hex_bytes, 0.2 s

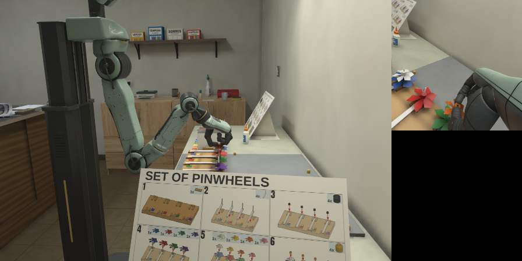R 97 375 1319, 4 98 22, 99 -7 13, 1, tips 22 41 128, 24 68 130, 8 54 76, -13 52 67. Base. Camera 498, -1 22 98, 100 2 0

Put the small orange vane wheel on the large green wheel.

8047F982C800800800FFF800800800800800800800800800800800800800800800
